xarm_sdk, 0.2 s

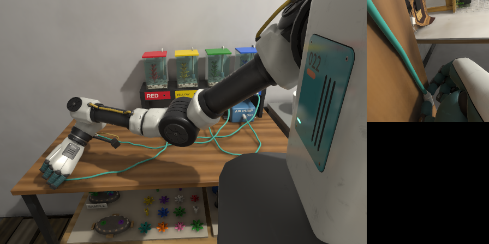R 648 -228 1, 65 15 -74, -22 97 0, 2, tips 17 35 106, 18 60 108, 6 43 74, -10 40 66, -21 39 60. Base. Camera 172 208 466, 15 -87 -48, -99 -15 -4
arm.set_servo_cartesian([647.9, -228.0, 1.4, 179.7, 42.0, -167.3])
arm.set_gripper_position(17)
arm.move_thumb(17.3, 34.5, 106.2)
arm.move_index(18.2, 59.7, 107.7)
arm.move_middle(6.1, 43.1, 73.8)
arm.move_ring(-9.8, 40.2, 65.9)
arm.move_little(-21.4, 39.0, 59.6)
base.move(0.0, 0.0, 0.0)

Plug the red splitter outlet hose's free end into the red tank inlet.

arm.set_servo_cartesian([647.1, -229.6, -3.0, 180.0, 41.8, -167.2])
arm.set_gripper_position(6)
arm.move_thumb(17.8, 35.9, 104.7)
arm.move_index(18.7, 56.7, 106.2)
arm.move_middle(6.1, 43.2, 72.4)
arm.move_ring(-9.8, 40.2, 63.9)
arm.move_little(-21.0, 39.1, 57.6)
base.move(0.0, -0.1, 0.0)
